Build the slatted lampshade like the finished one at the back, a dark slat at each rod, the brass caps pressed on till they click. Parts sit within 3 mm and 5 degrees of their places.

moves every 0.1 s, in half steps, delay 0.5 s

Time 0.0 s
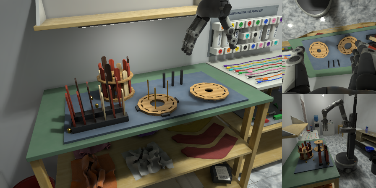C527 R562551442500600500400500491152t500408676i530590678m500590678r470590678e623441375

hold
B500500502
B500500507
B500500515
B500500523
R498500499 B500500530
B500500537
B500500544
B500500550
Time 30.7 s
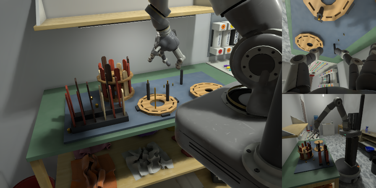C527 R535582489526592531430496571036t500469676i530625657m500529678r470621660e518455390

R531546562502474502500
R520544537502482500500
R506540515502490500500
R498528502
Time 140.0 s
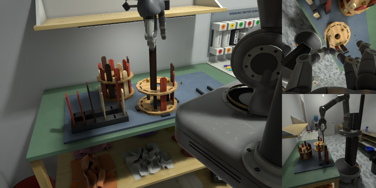C527 R508546445501600507523493597000t500485675i530594676m500509677r470603673e551436362

R504512504
R502520504
R500528502
R500542498
R498554498502500498500
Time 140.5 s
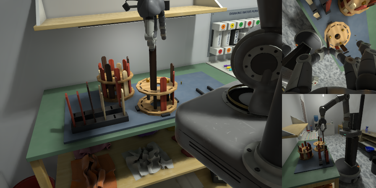C527 R508546445501600507523492597000t500485675i530594676m500509677r470603673e551436362

R498566500
R498574500
R500566500
R500552498
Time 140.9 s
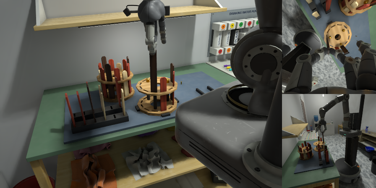C527 R508552446501600507522493597000t500485675i530594676m500509677r470603673e549437363

R500536498
R500524500
R500516500
R500510500
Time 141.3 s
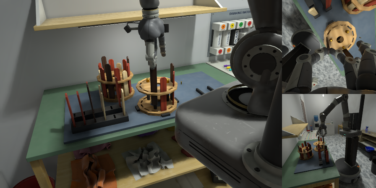C527 R508567446502600508522492597000t500485675i530594676m500509677r470603673e542439368

R500506500
hold
hold
R500500500t500509496m500487494r500503498
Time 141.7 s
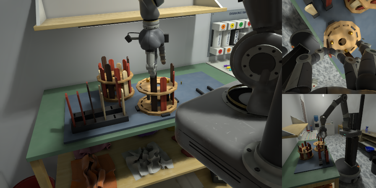C527 R507575446502600508522492597000t500485675i530594676m500509677r470603673e537441372

R500498500t500503499m500495498r500501499
Rt500499500m500501500r500501500
R500494500t500498500m500502500
R500484500t500497500m500503500
R500474500500502500500t500496500m500504500r500501499
R496458498498510500500t500490500i500513493m500512500r500511493
R486448496498522500500t500492500i500517491r500514490
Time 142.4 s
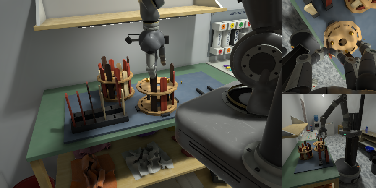C527 R507576446502600508522492597001t500485675i530594676m500509677r470602674e537441373

R471454491498536500500i500522488r500516488
R455468485498548500500t500498501i500515491
R442482481498550500500i500512491r500509493
R432492480496550500500i500507494r500509492
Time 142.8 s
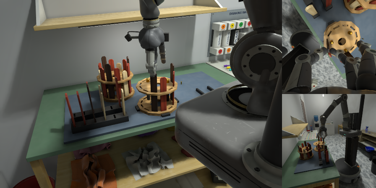C527 R507572446502600508522492597007t500482675i530594676m500513678r470603673e538440371

R426504479498550502500i500508493r500505496
R424518479498550504500i500505496r500504497e448516500
R430534482498552504500i500503497
R437546487500550504500
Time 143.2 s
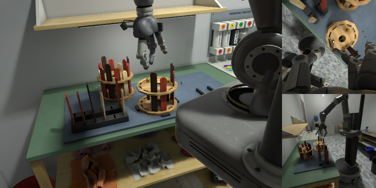C527 R501563443503600506547493588025t500474675i530617663m500523678r470616664e540439368

R456560495502544504500i500501499
R474568499502534504500
R488558501500520502500
R498542500500508502500
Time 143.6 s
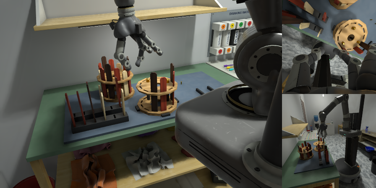C527 R486563439504600502578495563026t500474676i530624658m500523678r470624658e530442368

R502524500
R502512500
R500506500
R500504500
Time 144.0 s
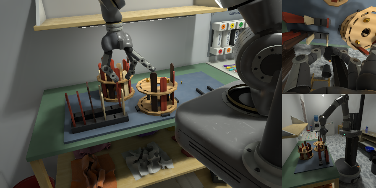C527 R475576437503600501594497533026t500474676i530625657m500523678r470623658e517448370

hold
hold
R500504500t500505500m500497501
R500512500m500496501
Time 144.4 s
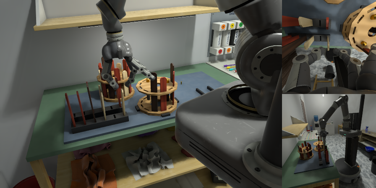C527 R474583437503600501595497530026t500474676i530625657m500523678r470623658e514450372

R500518500t500505500m500496500
R500520500t500505500m500494500
R500518500t500505500m500494500
R500514500t500505500m500495500
